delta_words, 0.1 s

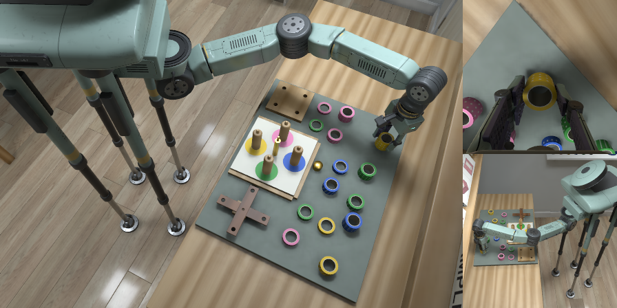R 461 896 540, 0 100 0, 31 0 -95, 44. Base. Camera 1819, 0 88 48, 100 0 0

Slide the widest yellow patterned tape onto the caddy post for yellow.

R left 39 up 22 near 1 tipaway 0 close 4 B500500500
